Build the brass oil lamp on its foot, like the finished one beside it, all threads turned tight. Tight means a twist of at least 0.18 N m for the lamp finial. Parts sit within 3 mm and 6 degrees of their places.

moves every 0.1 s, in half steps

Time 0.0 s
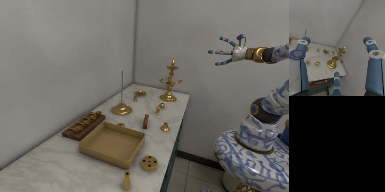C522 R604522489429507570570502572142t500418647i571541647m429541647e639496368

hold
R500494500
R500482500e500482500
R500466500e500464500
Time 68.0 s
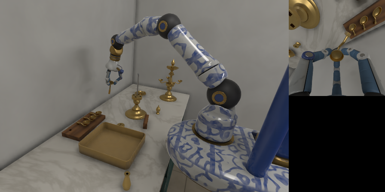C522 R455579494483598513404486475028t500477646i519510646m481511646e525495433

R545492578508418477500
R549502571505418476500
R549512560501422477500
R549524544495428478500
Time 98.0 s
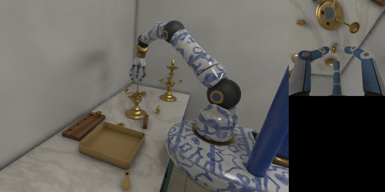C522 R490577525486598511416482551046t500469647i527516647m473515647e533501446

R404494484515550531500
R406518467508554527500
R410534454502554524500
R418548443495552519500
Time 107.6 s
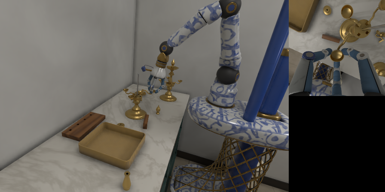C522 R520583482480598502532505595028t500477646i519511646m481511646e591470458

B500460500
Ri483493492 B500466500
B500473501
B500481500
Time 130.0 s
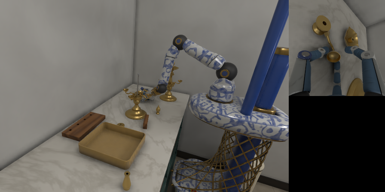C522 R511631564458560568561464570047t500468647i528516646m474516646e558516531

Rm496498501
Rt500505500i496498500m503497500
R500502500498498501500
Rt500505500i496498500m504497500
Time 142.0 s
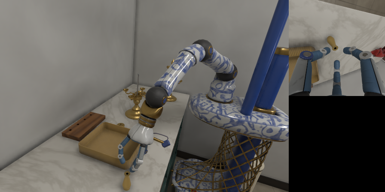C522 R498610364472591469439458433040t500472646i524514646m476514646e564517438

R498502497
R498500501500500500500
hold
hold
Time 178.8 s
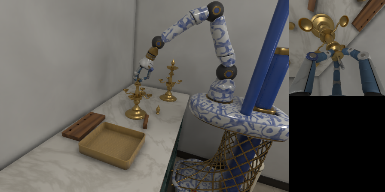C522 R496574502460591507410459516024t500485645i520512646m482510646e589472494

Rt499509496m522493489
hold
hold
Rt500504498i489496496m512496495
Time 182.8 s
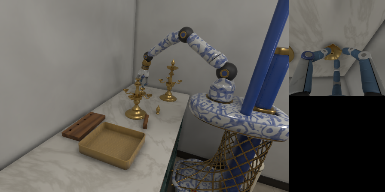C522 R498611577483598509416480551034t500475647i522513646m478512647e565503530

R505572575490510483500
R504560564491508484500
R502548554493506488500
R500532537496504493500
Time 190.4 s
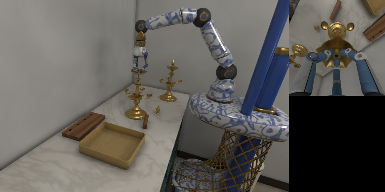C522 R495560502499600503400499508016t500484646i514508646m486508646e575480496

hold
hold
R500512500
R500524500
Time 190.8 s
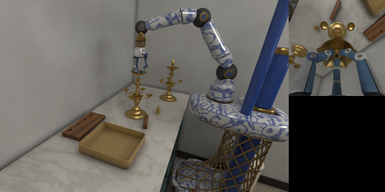C522 R495562502499600503400499508016t500484646i514508646m486508646e575480496

R502526499
R502520499
R500516500
R500512500t500519489m521485485
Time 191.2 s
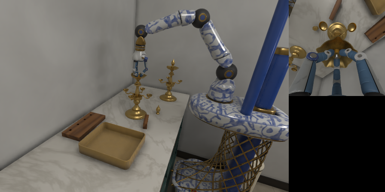C522 R495567502499600503400499508016t500484646i514508646m486508646e574481496

R500506500
hold
hold
R500500500t500510495i490493494m511492493
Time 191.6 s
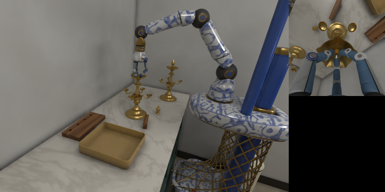C522 R495567502499600503400499508016t500484646i514508645m486508646e573481496

Rt500500501i499500500m501500500
Rt500499500i501500500m499500500
Rt500499500i501501500m499501500
Rt500499499i502501500m499501500
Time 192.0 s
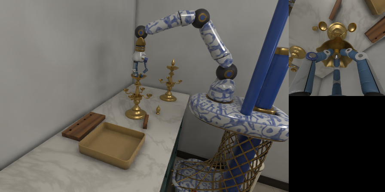C522 R495567502499600503400499508021t500482647i515509646m484509646e573481496

Rt500498500i502501500m498501500
Rt500494500i505503500m495503500
Ri504502500
Rm497502500
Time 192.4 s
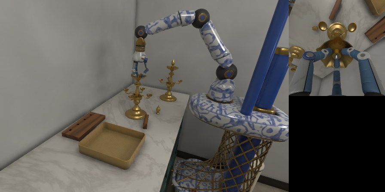C522 R495567502499600503400499508031t500476647i520512646m479511646e573481496

Ri502501501
hold
hold
R500480500
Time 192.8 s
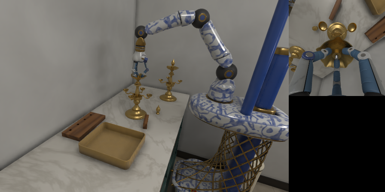C522 R495567502499600503400499508032t500476647i521512647m479512647e573481496

R500462500t500497500i502501500m498502500
R503456501t500493500i506503500m494504500
R505462502500498500500
R517474502500490504500
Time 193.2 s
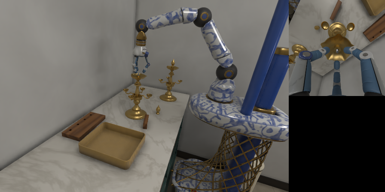C522 R496559502498600503400498507044t500469647i526515647m474515647e576480496

R534486504502482508500
R558494506503472514500
R577502507504462516500
R593516510507452517500
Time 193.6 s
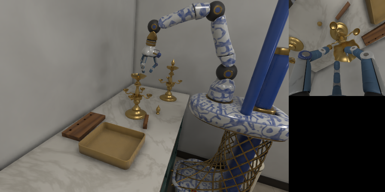C522 R509559504487599504402488484046t500469647i527515647m473516647e590471495

R596534513510444515500
R589558512512440509500
R576578513513440502500
R557596512510442494500
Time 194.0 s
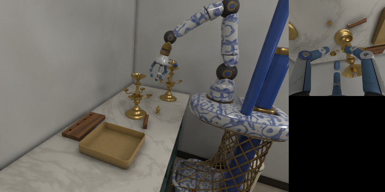C522 R526572506479598505419485443046t500469647i527515647m473516647e606466493

R540606510509444488500
R525612509506446483500
R519612510504450477500
R513604511502454478500
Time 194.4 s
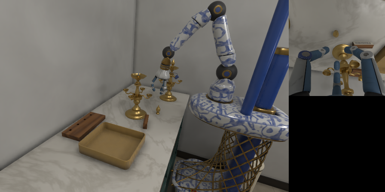C522 R532595508490600503445497417046t500469647i527515647m473516647e593471499

R510592510499460482500
R509576509499468487500
R508562507499476489500
R505546504499484494500
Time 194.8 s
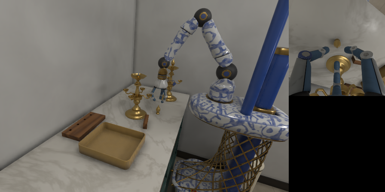C522 R534611510500600500465500406046t500469647i527515647m473516647e579479506

R503532501499492498500
R503516498
R502504499500500500500
hold
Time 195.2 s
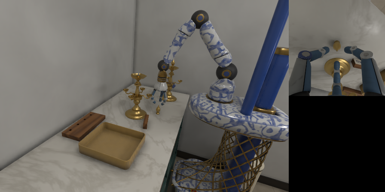C522 R534614510500600500467500406046t500469647i527515647m473516647e576482508

hold
R500516500
R500532500
R500542500
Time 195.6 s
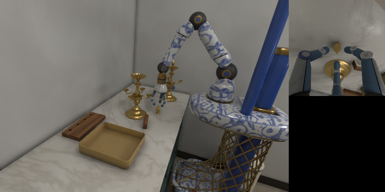C522 R534618510500600500466500406046t500469647i527515647m473516647e574484508

R500542500
R500540500
R500538500
R500530500
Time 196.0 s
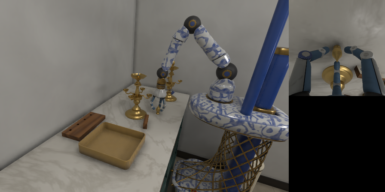C522 R534627510500600500467500406046t500469647i527515647m473516647e567489509

R500520500
hold
hold
hold
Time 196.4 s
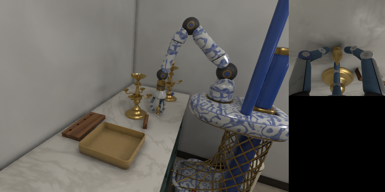C522 R534628510500600500466500406046t500469647i527515647m473516647e565491509

Rt500503500i497498500m502499500
Rt500505500i495497500m504497500
Rt500505500i495497500
Rt500505500i495497500m504497500
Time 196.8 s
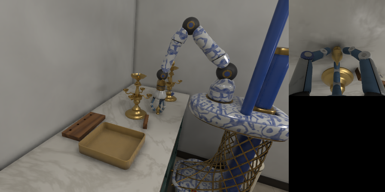C522 R534628510500600500466500406037t500474647i522513647m476513647e566491509

Rt500505500i495497500m504498500
Rt500505500i495497500m504498500
Rt500505500i497499500m505498500
Rt500501500i499500499m504498500
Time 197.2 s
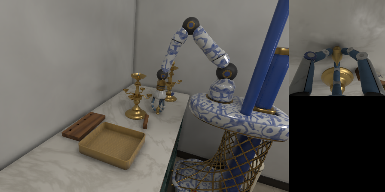C522 R534628510500600500466500406028t500479647i519511648m481511647e566491509

Rt500501500i497498499m501499500
Rt500511495i484491492m513493493
Rt500519491i475485486m522487487
Rt500520490i475485485m523487486
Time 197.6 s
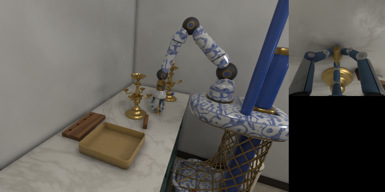C522 R534628510500600500466500406025t500480646i517510647m482510646e566491509

Ri476486485
hold
hold
R500482500
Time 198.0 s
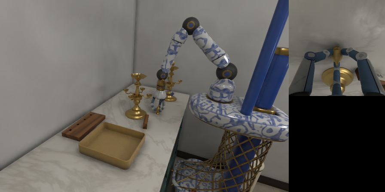C522 R534628510500600500466500406024t500480646i517510647m482510646e566491509

R500462500
R500440500501496502500
R498424501500492504500
R496406497499484507500t500521489i474484483m526486484
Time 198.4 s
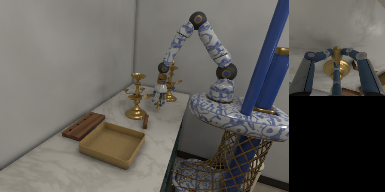C522 R534615510498600500470500405024t500480646i517510647m482510646e574484508

R495394496499476507500t500523487i471483480m529484481
R492386493500470509500t500526485i468481476m531483477
R491384491501468511500m531482478
R487382489503466510500t500525486
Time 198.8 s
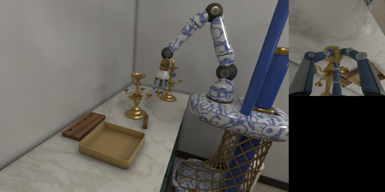C522 R532591508491600500491499400024t500481646i517510647m482510646e592472505

R482386485504464507500
R474388482503462505500
R466392480504462503500
R452396479504460500500
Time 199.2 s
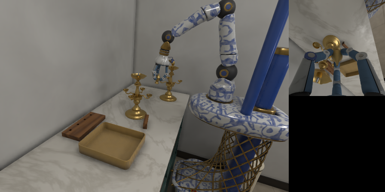C522 R526568504487599501519503402024t500481646i517510647m482510646e604467498

R439406477503458498500
R424420478503458494500
R415438479502458492500
R412460482502464492500
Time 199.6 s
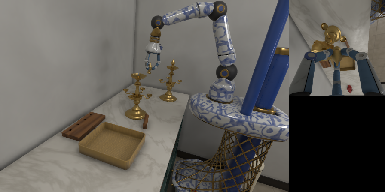C522 R510552500492600500548503412024t500481646i517510647m482510646e596470502

R417476487501468493500
R428488490501474493500
R440496495499480494500
R457498496498488497500
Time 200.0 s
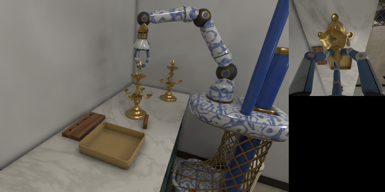C522 R496550498499600499563500422024t500481646i517510647m482510646e579480506

R473498497499492498500
R487498498
hold
R500498500
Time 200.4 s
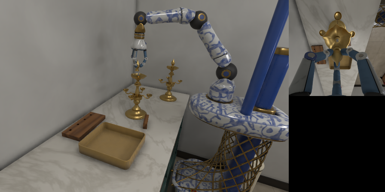C522 R493550497499600499565499424024t500481646i517510647m482510646e574483507

hold
R501498502
R506502515
R513508527
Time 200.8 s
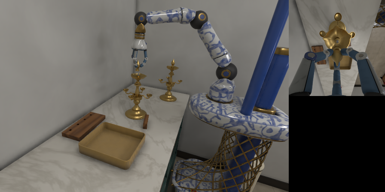C522 R494551499499600498565500424024t500481646i517510647m482510646e575482507

R513512527
R509512516
R504510507
R502508503
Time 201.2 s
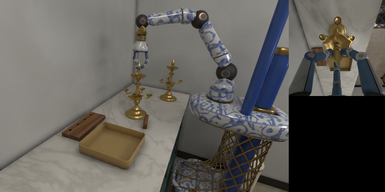C522 R495554502499600498565500424024t500481646i517510647m482510646e577482509

R501508502
R500508500
R499508498
R500508500
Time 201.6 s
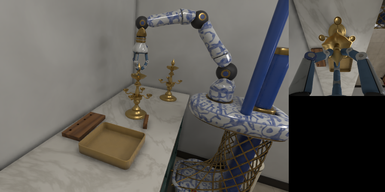C522 R495556502499600498565500424024t500481646i517510647m482510646e576482509

hold
hold
hold
R502502499
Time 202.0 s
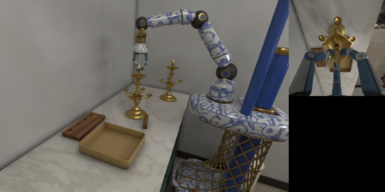C522 R495556503499600498565500424024t500481646i517510647m482510646e576482509

R502506499500508500500
R500504500500544500500
R500500500499584498500
R500498500499606498500
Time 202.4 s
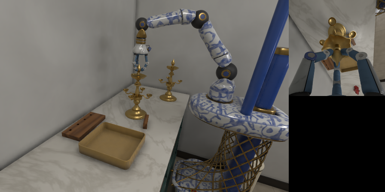C522 R495557502499600498529499404024t500481646i517510647m482510646e576482507

R499498498499612498500
R500498500499610498500
R500498500499610498500
R500500500499610498500
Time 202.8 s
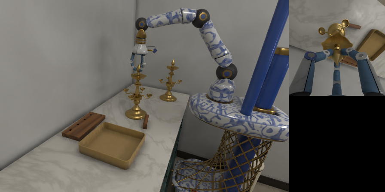C522 R495557502499600498451498413024t500481646i517510647m482510646e576481503

R500498500499610498500
R500498500500612500500
R500498500500610500500
R500498500499610498500
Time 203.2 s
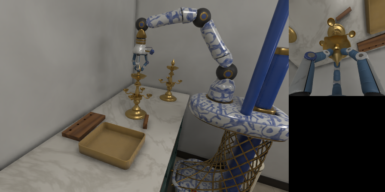C522 R495557502499600499403499475024t500481646i518509647m483510646e576480499

R500498500497610499500
R500498500500610500500
R500498500499612498500
R500498500499612498500
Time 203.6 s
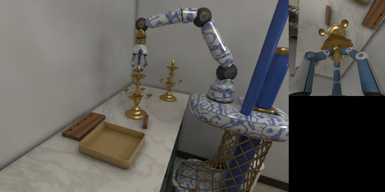C522 R495557502499600498415500552024t500481646i518509647m483510646e575480495

R500498500499610498500
R500498500500610500500i468483477m530482478
R500498500500610500500
R501498502499610498500
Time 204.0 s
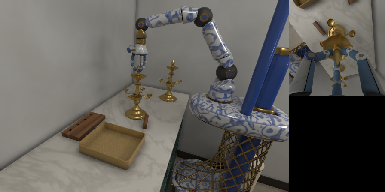C522 R495558502499600499478501598024t500481646i518510647m483510646e575480492

R501498502499612498500
R501498502499612498500
R502498499500610500500
R502498499500610500500
